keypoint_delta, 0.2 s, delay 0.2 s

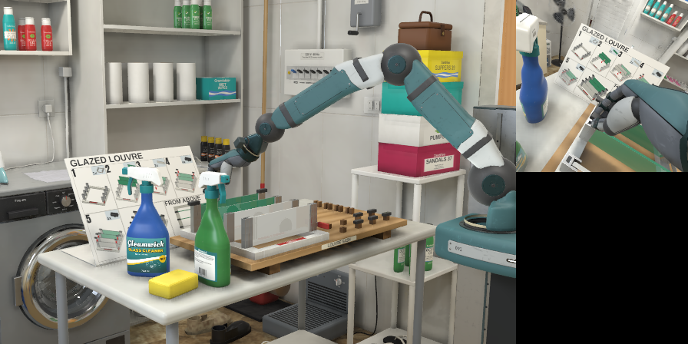R -115 345 1651, -27 94 -21, -72 -5 69, 9, tips 15 36 124, 21 60 125, 4 59 125. Base. Camera 520, 0 17 99, 100 -1 0

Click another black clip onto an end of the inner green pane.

R501500501493498505506499493t501517494i500490497m501494498 B510500500
